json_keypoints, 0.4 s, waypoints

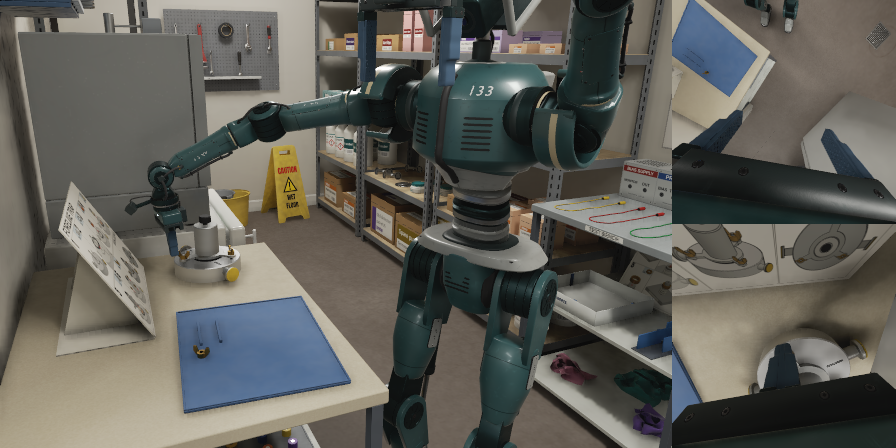R 414 -638 82, -8 0 -100, -26 -97 2, 0. L 520 190 564, 0 0 -100, 0 100 0, 110. Base. Camera 1070 621 594, -67 -67 -31, -71 71 0
{"right": {"points": [423.8, -637.2, 201.9, 416.6, -627.9, 82.0, 411.4, -647.2, 82.5]}, "left": {"points": [520.0, 190.1, 683.7, 520.1, 255.1, 563.7, 520.2, 125.1, 563.7]}, "base": [0.0, 0.0, 0.000]}

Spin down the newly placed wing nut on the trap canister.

{"right": {"points": [438.4, -599.1, 219.8, 432.3, -583.4, 99.8, 426.2, -616.0, 100.4]}, "left": {"points": [519.9, 189.7, 683.8, 520.0, 254.8, 563.8, 520.1, 124.8, 563.8]}, "base": [0.1, 0.0, 0.000]}
